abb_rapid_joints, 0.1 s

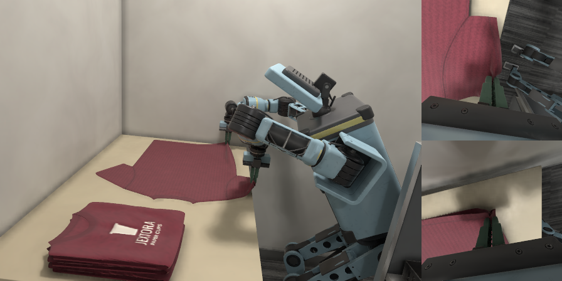R joints 132 63 -106 80 -85 83 -83, 557 -479 46, 0 -1 -100, -99 -16 0, 4. L joints 142 8 -110 117 -79 67 22, 359 -12 47, 1 0 -100, -99 -16 -1, 3. Torso joints 334. Base. Camera 307 1247 617, 19 -93 -31, -97 -23 9
T_ROB_R: MoveAbsJ [131.6,62.6,-106.3,79.7,-84.6,83.0,-82.8], vmax, fine, tool0;
T_ROB_R: g_MoveTo 4.0;
T_ROB_L: MoveAbsJ [142.1,8.1,-109.7,117.0,-79.0,66.9,22.3], vmax, fine, tool0;
T_ROB_L: g_MoveTo 3.3;
Set_torso [333.9];
Set_base [0.0,0.0,0.0];

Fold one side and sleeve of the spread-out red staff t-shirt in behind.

T_ROB_R: MoveAbsJ [131.6,62.6,-106.3,79.6,-84.6,83.0,-82.8], vmax, fine, tool0;
T_ROB_R: g_MoveTo 6.0;
T_ROB_L: MoveAbsJ [142.1,8.1,-109.7,117.0,-79.0,67.0,22.2], vmax, fine, tool0;
T_ROB_L: g_MoveTo 1.0;
Set_base [-8.6,-0.8,0.0];
